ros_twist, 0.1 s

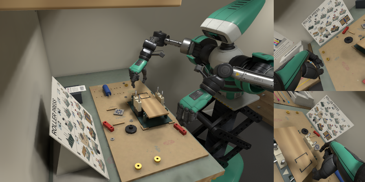R 551 -110 951, -2 0 -100, 90 43 -2, 41, tips 15 8 120, 15 85 122, 6 44 75, -10 40 66, -22 39 60. L 526 307 984, 0 0 -100, -100 0 0, 4, tips 15 -38 125, 24 -56 125, 6 -57 125, -10 -40 66, -21 -39 60. Base. Camera 898 767 1415, -31 -82 -47, -94 35 1

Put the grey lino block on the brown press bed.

right_twist: {linear: {x: 0.212, y: 0.070, z: -0.109}, angular: {x: -0.01, y: 0.02, z: 0.96}}
right_gripper: {position: 0.044}
right_thumb: {thumb_x: 0.000, thumb_y: 0.039, thumb_z: -0.056}
right_index: {index_x: 0.000, index_y: -0.028, index_z: -0.046}
right_middle: {middle_x: 0.000, middle_y: 0.000, middle_z: 0.000}
right_ring: {ring_x: 0.000, ring_y: 0.000, ring_z: 0.000}
right_little: {little_x: 0.000, little_y: 0.000, little_z: 0.000}
left_twist: {linear: {x: 0.000, y: 0.000, z: 0.000}, angular: {x: 0.00, y: 0.00, z: 0.00}}
left_gripper: {position: 0.004}
left_thumb: {thumb_x: 0.000, thumb_y: 0.000, thumb_z: 0.000}
left_index: {index_x: 0.000, index_y: 0.000, index_z: 0.000}
left_middle: {middle_x: 0.000, middle_y: 0.000, middle_z: 0.000}
left_ring: {ring_x: 0.000, ring_y: 0.000, ring_z: 0.000}
left_little: {little_x: 0.000, little_y: 0.000, little_z: 0.000}
cmd_vel: {linear: {x: 0.000, y: 0.000}, angular: {z: 0.00}}
